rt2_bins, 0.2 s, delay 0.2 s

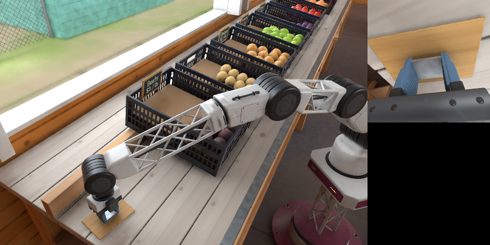R 1202 167 21, 0 0 -100, -82 -58 0, 39. Camera 1093 799 824, -20 -79 -58, -97 24 0

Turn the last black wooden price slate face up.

0 107 132 135 128 128 130 176
